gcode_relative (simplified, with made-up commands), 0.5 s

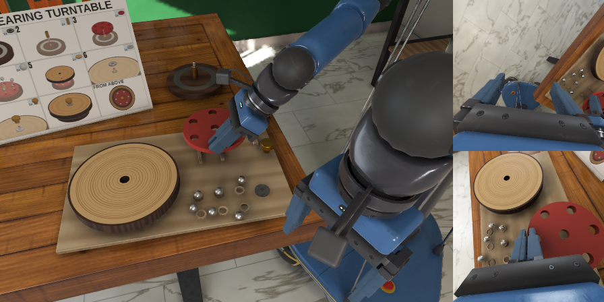R 492 -188 83, 57 -29 -77, -44 -90 0, 6. L 553 159 211, 10 -9 -99, 9 -99 10, 94. Base. Camera 760 265 584, -38 -60 -70, -84 55 -1

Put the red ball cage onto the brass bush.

T1 G91 G1 X-24.6 Y-107.0 Z17.8 A0.3 B-0.1 C-11.1 S0.2
